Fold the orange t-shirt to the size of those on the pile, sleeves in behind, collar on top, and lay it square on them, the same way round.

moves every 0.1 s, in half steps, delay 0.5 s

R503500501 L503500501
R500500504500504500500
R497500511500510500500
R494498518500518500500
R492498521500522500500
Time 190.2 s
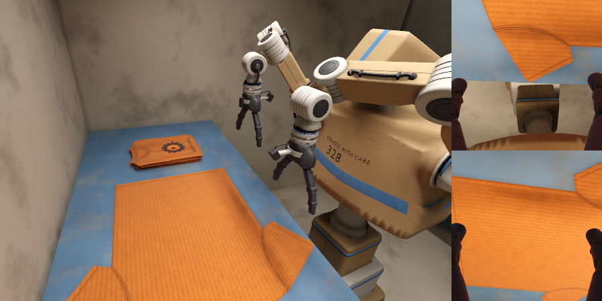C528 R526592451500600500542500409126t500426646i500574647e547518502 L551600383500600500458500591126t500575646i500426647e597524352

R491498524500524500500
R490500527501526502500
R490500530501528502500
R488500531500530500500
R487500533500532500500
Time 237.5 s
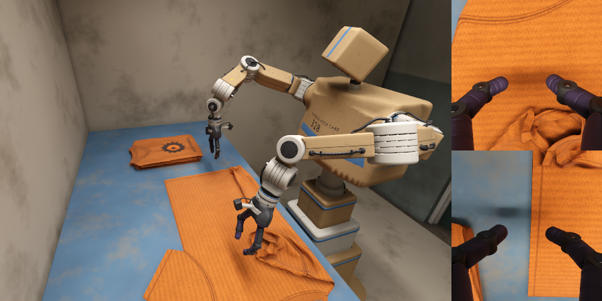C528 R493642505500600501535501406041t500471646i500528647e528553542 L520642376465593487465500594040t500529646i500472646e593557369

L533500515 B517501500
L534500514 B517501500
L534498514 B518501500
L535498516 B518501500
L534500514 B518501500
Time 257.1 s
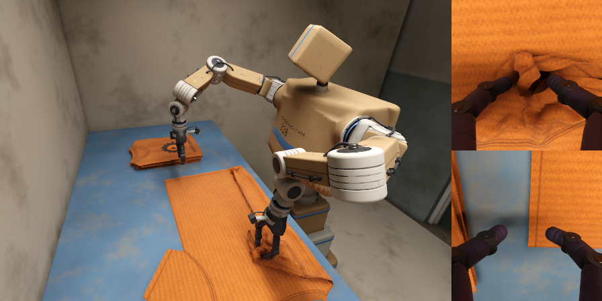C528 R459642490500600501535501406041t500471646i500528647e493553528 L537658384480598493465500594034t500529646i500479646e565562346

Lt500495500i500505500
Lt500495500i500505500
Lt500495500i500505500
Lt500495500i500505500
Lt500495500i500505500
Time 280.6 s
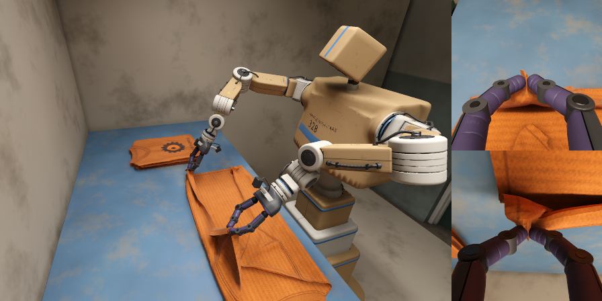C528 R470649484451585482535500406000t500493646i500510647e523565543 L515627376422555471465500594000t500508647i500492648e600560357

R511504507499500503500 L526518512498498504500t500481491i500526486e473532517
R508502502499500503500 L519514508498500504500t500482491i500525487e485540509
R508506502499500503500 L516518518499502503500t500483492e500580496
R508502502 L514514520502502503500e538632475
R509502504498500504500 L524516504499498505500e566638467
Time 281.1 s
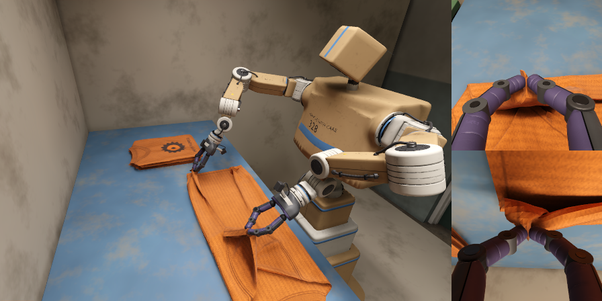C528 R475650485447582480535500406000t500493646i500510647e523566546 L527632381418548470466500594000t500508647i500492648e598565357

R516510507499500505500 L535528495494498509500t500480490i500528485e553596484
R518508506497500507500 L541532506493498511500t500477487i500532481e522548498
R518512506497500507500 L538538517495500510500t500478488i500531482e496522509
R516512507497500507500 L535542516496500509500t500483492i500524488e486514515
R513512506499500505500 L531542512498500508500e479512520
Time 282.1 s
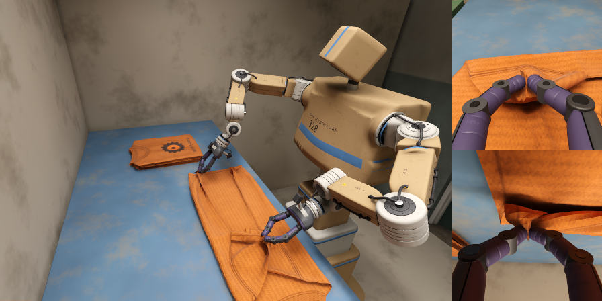C528 R481655488440577478535500406000t500493646i500510647e523570550 L541646386413537468465500594000t500508647i500492648e603597357

hold
L503504501
hold
hold
L503498501
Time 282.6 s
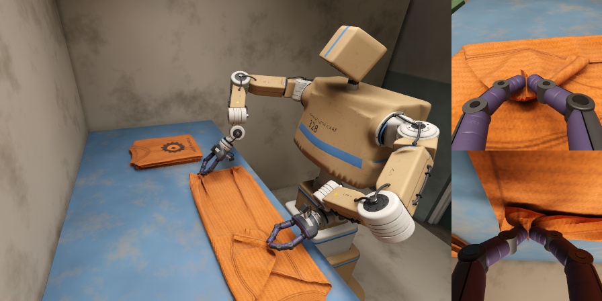C528 R483657488438575477535500406000t500493646i500510647e522572550 L546655388411532467465500594000t500508647i500492648e598600362

hold
R505500504 L504500500
R510500505498500501500 L505502501
R515500510 L507502500
R515500510 L509504499501500497500
R516502511 L511504498
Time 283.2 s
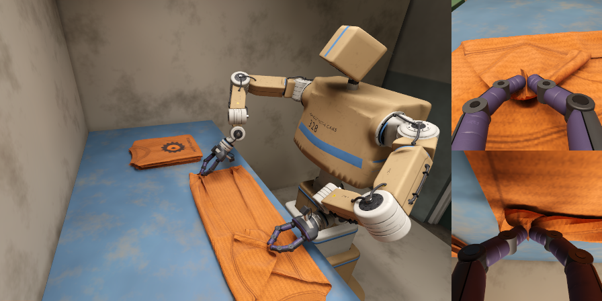C528 R483658488437574477535500406000t500493646i500510647e522572550 L546656388411531467465500594000t500508647i500492648e598600362

R519502512501502502500 L509504499
R519502512499502503500 L509504499501500497500
R517502509 L509504499
R513502511 L509502499
R511500507e499494498 L507502500
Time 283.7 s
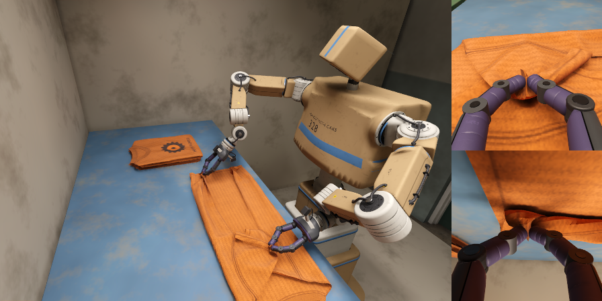C528 R485658490437574476535499406000t500493646i500510647e523572552 L547657388411532467465500594000t500508647i500492648e599601362

R508500505 L505502501
hold
hold
hold
hold
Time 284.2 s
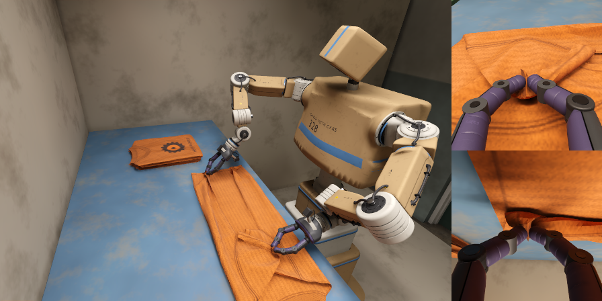C528 R489659493436573476534500406000t500493646i500510647e523573553 L549658387412534467465500594000t500508647i500492648e599601361

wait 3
Ri500458471
Rt500517489i500470481 Lt500491495i500515492
Rt500497497i500495495 Lt500506498i500497497
Rt500483500i500514499 Lt500516499i500484499
Rt500481501i500518500 Lt500518499i500481499
Rt500484502i500519502 Lt500513500
Rt500494500i500509501 Lt500505500i500493500
Ri500503501
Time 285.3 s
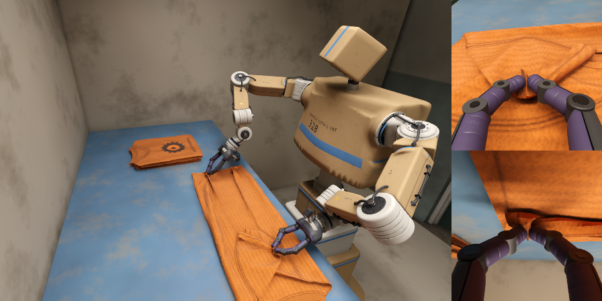C528 R489659493436573477534500406001t500491645i500508646e523572553 L549658387412534467465500594001t500509646i500492647e600602361

Rt500501500
Ri500499500 Lt500499500i500501500
hold
hold
hold
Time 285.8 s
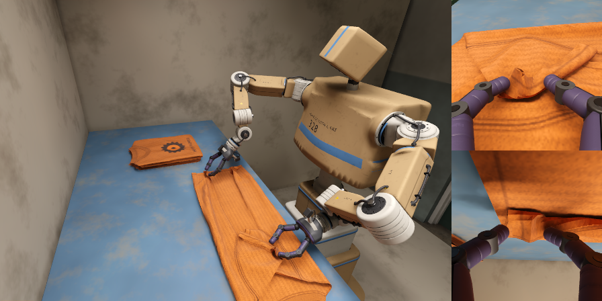C528 R489659493436573477534500406035t500474646i500526647e523572553 L549658387412534467465500594035t500526646i500474646e600602361

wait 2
R505498501501500495500 L503494501502500499500
R509496504504500488500 L504490502501500497500
R510492505508500481500 L504486502502500496500
R512490504510500478500 L504486502501500495500
R512486504511500475500 L503482501501500495500
R513484506510500473500 L503482501501500495500
R516480507510500470500 L501480502502500496500
R516476507512500469500 L499480503502500496500
R518472506512498469500 L498478501501500495500
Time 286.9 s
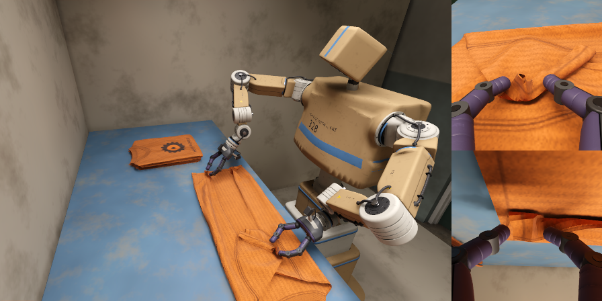C528 R491658493442578478534500406035t500474646i500526647e523570553 L550657388412536468465500594034t500526646i500475646e601601360

R519468508512498469500 L496476500501502495500
R519466508512500469500 L494478501503502493500
R518464506512500469500 L493478500
R515464505510500473500 L493480500502500496500
R515466505509500476500e507474473 L494480501502500496500
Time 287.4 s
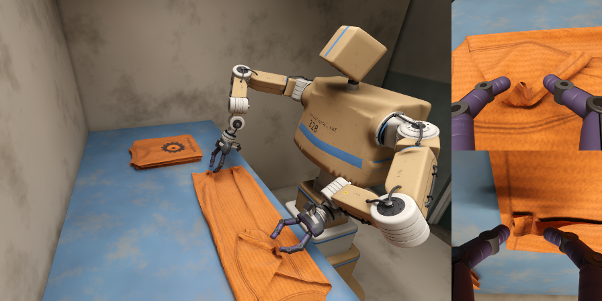C528 R495654495465593487534500406035t500474646i500526647e524563551 L550652388414541468465500594034t500526646i500475646e605597355

R513468506508500479500e509470472 L494482501502500496500
R512472504509500483500 L494486501501500497500
R508484505504500491500
R504494502 L499496503
L501496502
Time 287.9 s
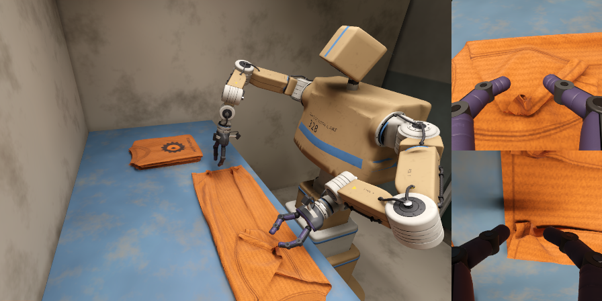C528 R499646497487599495535500406035t500474646i500526647e524558547 L548647388416545469466500594034t500526646i500475646e609594352

hold
L503498501502500499500t500495500i500504500
L505502501
L507504500501500497500t500495500i500504500
L507506500501500495500t500495500i500504500
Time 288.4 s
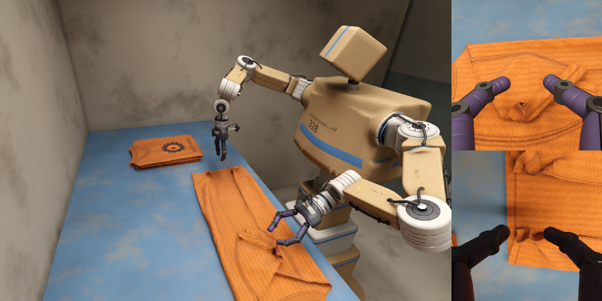C528 R502641498499600499535500406035t500474646i500526647e526553543 L546645388417547469465500594034t500526646i500475646e612594350

L509508499503500493500t500495500i500504500
L509510499503502493500t500495500i500504500
L509512499503502493500t500495500i500504500
L509512499502500492500t500495500i500504500
L507512500504498491500t500495500i500504500
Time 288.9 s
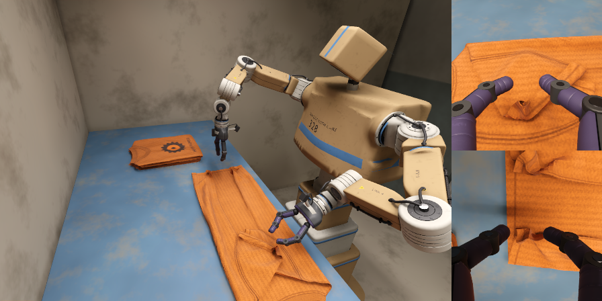C528 R502641498499600499535500406035t500474646i500526647e526553543 L547645387418549470465500594025t500520646i500479646e614594349

L506512499504500491500t500495500i500504500
L504510500503500493500t500495500i500504500
L503510501503500493500t500495500i500504500
L502510503503500493500t500496500i500504500e536524497
L501508502501502495500i500504500e538530501
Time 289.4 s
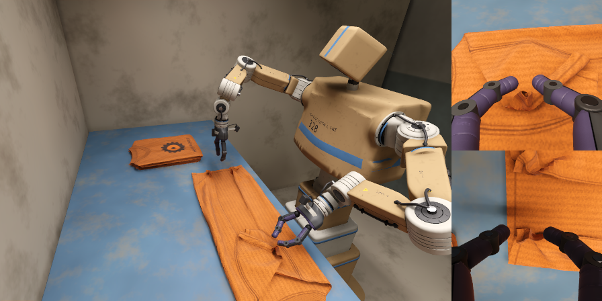C528 R502641498499600499535500406035t500474646i500526647e526553543 L549649387421555471466500594011t500512646i500484646e619595348

L500504500501502497500i500504500e534530505
Lt500495500i500505500e523518503
L500498500500500500500i500505500
Li500506500
Li500508499
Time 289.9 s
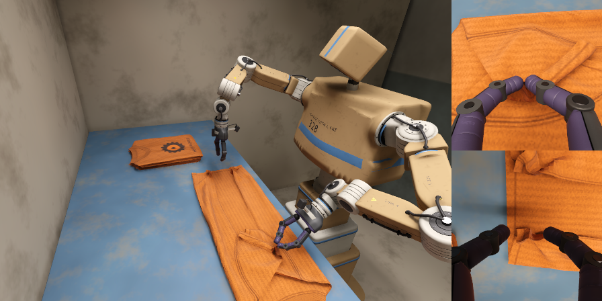C528 R502641497499600499535500406035t500474646i500526647e526553543 L550652387426561472465500594000t500505646i500490646e627601347

Li500509498
Lt500490495i500514493
L502498503t500480489i500528484
Lt500472482i500540472
Lt500470479i500542468
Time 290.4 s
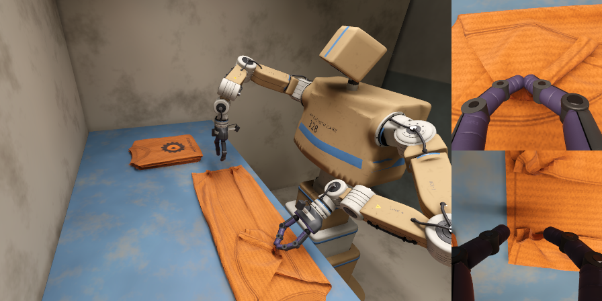C528 R502641497499600499535500406035t500474646i500526647e526553543 L550653387426562473466500594000t500504648i500492649e629603347

hold
Lt500471480
hold
L499502503e497496502
L498506504e484488500
L499510503e472478500
L499510498e470472497
L500512500e463468501
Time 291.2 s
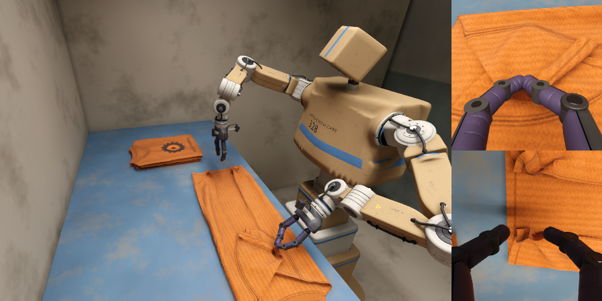C528 R502641497499600499535500406035t500474646i500526647e526553543 L550653387426562473466500594000t500502646i500492648e629603348

L500514500e456464505
L501514497e453460507
L500514500e450456509
L501514497e450454514
L499514498e450454518
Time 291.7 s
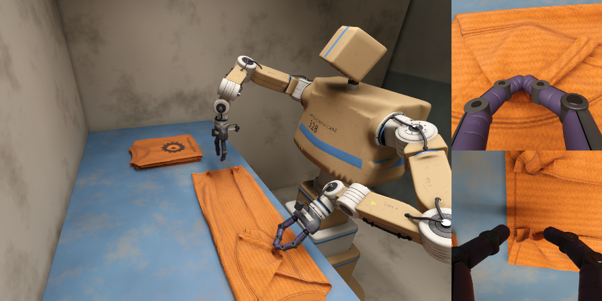C528 R502641497499600500535500406035t500474646i500526647e526553543 L549655387426562473466500594000t500502646i500492648e622598347

L499516498e452458522
L500514496e454458525
L500512496e461464524
L500512496e467472522
L500512496e470478523
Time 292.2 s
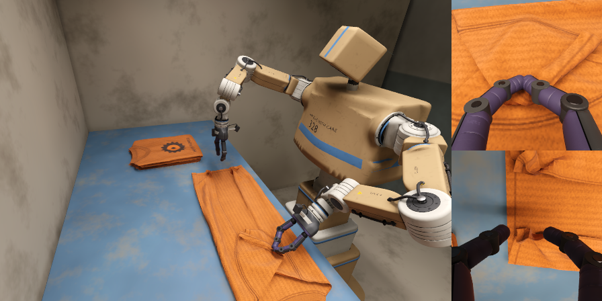C528 R502641497499600499535500406035t500474646i500526647e526553543 L548657387426561473466500594000t500502646i500492648e612589349

L499512498e473482521
L499512498e477486521
L499512498e477488521
L499508498e483492515
L501500502
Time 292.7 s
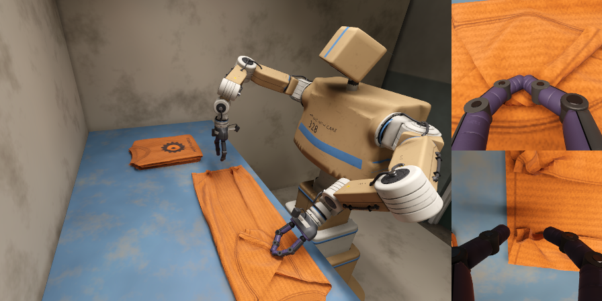C528 R502641498499600499535500406035t500474646i500526647e526554543 L547661386426562473466500594000t500502646i500492648e598577356

hold
L503500501
hold
hold
hold
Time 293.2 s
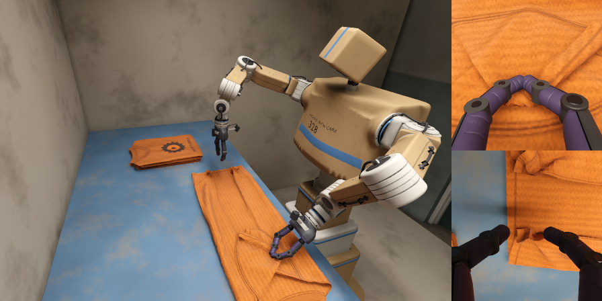C528 R502641498499600499535500406035t500474646i500526647e526554543 L547662386426562473466500594000t500502646i500492648e594575360

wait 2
Le500508500
Le487504510
Le477498521
Le477498521
L501494502501498495500
L500484500502498492500e532530471
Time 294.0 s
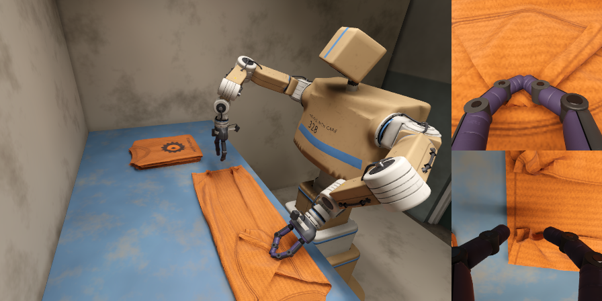C528 R502641498499600499535500406035t500474646i500526647e526554543 L547662386426562473466500594000t500502646i500493648e595575359

L499476498503500489500e535520469
L496470498503500489500e520502483
L492468495504500488500e511482491
L488462496504498488500e503466498
L485464498505498485500
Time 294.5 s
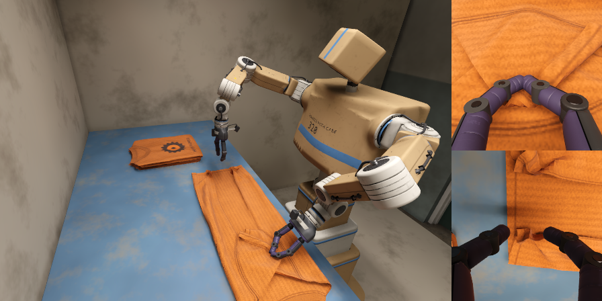C528 R502641498499600499535500406035t500474646i500526647e526554543 L547661386428564474466500594000t500502646i500492648e595578359

L482462497504500484500
L479466496506500482500t500503500i500504499
L475464497505500485500
L473466498505500485500
L472466496505500485500t500494497i500510495
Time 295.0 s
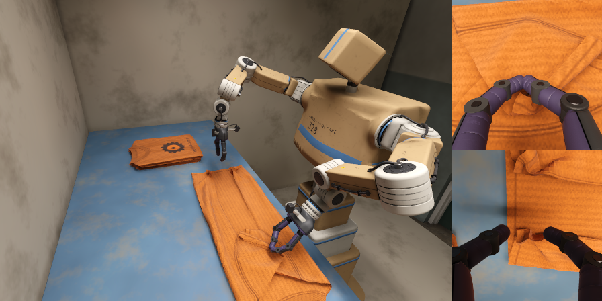C528 R501640497499600499535500406035t500474646i500526647e526553543 L544653385436573476465500594000t500502646i500492648e598573356

L472470496506500487500t500492496i500512494
L473474498504500488500t500493497i500511495
L473478498504500491500t500496498i500508497
L479482496502500492500t500498499i500505498
L489488497i500504498
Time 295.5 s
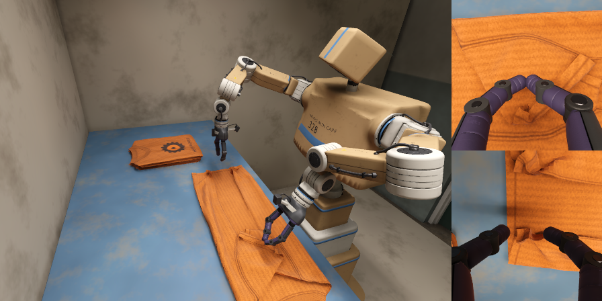C528 R502641498499600499535500406035t500474646i500526647e526554543 L538645384447582480465501594000t500506647i500493648e599564357

hold
L501500502
Lt500497498i500505497
hold
Li500506497
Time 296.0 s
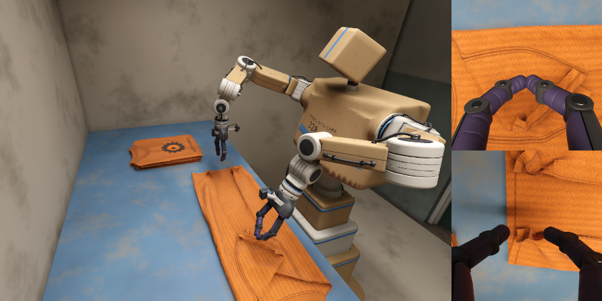C528 R502641498499600499535500406035t500474646i500526647e526554543 L532640383454587482465501594000t500506647i500493648e598561359

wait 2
R503500498 B500499500
R505500497 B500498500
R506500494 B501496500
R506498491 B501495500
R506500491 B501494500
R510500489 Li500505498 B501493500
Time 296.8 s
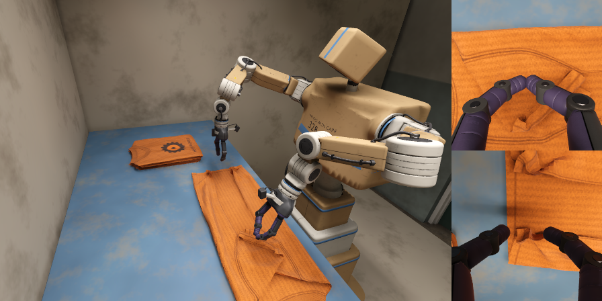C528 R502641498499600499535500406035t500474646i500526647e526554543 L532640383453587482465501594000t500506646i500493647e597561359

R511500487 B501492500
R510498485 B501491500
R510498482 Lt500498499 B501490500
R512498481 B502489500
R514500480 B502488500
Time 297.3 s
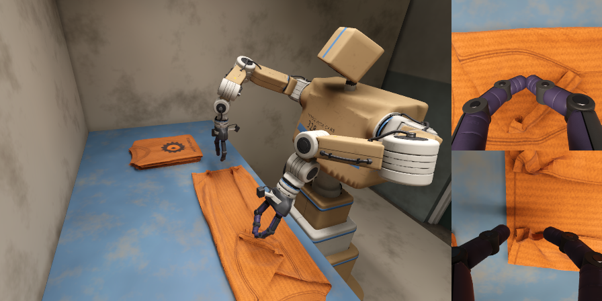C528 R502641497499600500535500406035t500474646i500526647e525554544 L531640385453587482465501594000t500506646i500493647e596561361

R514500480 B502487500
R516500476 Lt500498498 B501486500
R515498475 B502485500
R517498474 B502485500
R517500474 Li500504498 B502484500
